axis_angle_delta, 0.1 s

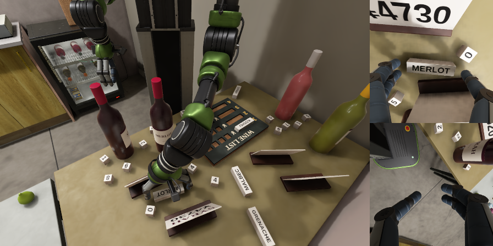R 111 -222 1015, 33 -1 -95, 95 0 33, 37, tips 0 -28 146, 12 26 146, -12 26 146. L 496 30 863, 0 0 -100, 33 -95 0, 112, tips 0 65 145, 12 -64 146, -12 -64 147. Base. Camera 719 86 1389, -70 -1 -72, 0 100 -1

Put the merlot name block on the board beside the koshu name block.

right position: 0.0 0.0 0.0; gripper: 3.8; thumb: 0.0 0.0 0.0; index: 0.0 0.1 0.1; middle: 0.0 0.1 0.1
left position: -0.2 0.0 -0.9; rotation: 0.34 0.46 -0.82 0.1; gripper: 11.2; thumb: 0.0 0.0 0.0; index: 0.0 0.0 0.0; middle: 0.0 0.1 -0.1
base: 0.0 0.0 0.0
